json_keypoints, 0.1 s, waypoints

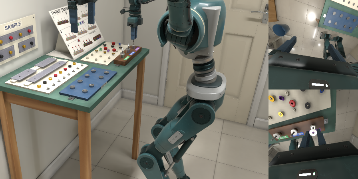R 392 -264 956, -1 0 -100, -3 -100 0, 25. L 333 464 1205, 0 0 -100, 0 -100 0, 110. Base. Camera -126 1332 1466, 26 -85 -45, -95 -32 5
{"right": {"points": [392.7, -263.7, 1076.1, 392.7, -241.1, 956.1, 391.4, -286.2, 956.1]}, "left": {"points": [332.9, 464.3, 1325.1, 333.1, 399.4, 1205.1, 332.9, 529.4, 1205.1]}, "base": [0.0, 0.0, 0.000]}

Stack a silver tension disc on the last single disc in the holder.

{"right": {"points": [392.5, -263.7, 1072.1, 392.3, -243.2, 952.1, 391.5, -284.3, 952.1]}, "left": {"points": [332.8, 464.4, 1325.1, 333.1, 399.4, 1205.1, 332.8, 529.4, 1205.1]}, "base": [-0.5, -0.4, 0.000]}
